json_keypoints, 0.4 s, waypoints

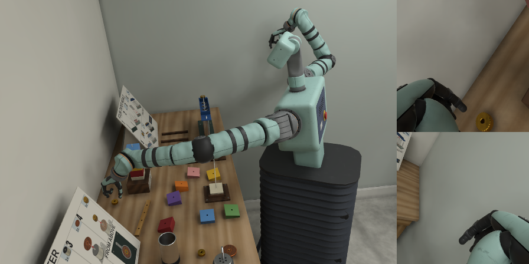R 260 -484 1251, 12 6 -99, 97 -24 10, 23, tips 12 15 104, 13 64 105, 5 36 62. L 642 559 927, -1 0 -100, -96 -27 0, 24, tips 13 -14 105, 13 -65 105, 5 -37 63. Base. Camera -176 1335 1748, 41 -78 -47, -90 -42 -9
{"right": {"points": [245.4, -491.4, 1369.9, 238.9, -479.0, 1248.8, 280.6, -489.4, 1253.2], "thumb": [12.1, 14.6, 104.1], "index": [12.6, 64.5, 105.1], "middle": [5.3, 36.3, 62.0]}, "left": {"points": [642.7, 558.3, 1047.0, 620.8, 552.7, 927.1, 663.4, 564.8, 926.9], "thumb": [12.9, -13.8, 104.7], "index": [13.1, -64.8, 105.0], "middle": [5.0, -36.5, 62.9]}, "base": [0.0, 0.0, 0.000]}

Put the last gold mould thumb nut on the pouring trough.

{"right": {"points": [244.7, -490.8, 1370.6, 238.2, -478.4, 1249.4, 279.8, -488.8, 1253.8], "thumb": [12.3, 14.4, 104.1], "index": [12.7, 64.5, 105.0], "middle": [5.3, 36.4, 61.5]}, "left": {"points": [643.9, 557.0, 1043.0, 622.3, 551.5, 923.0, 664.6, 563.4, 922.9], "thumb": [13.0, -13.8, 104.7], "middle": [4.9, -37.3, 62.5]}}
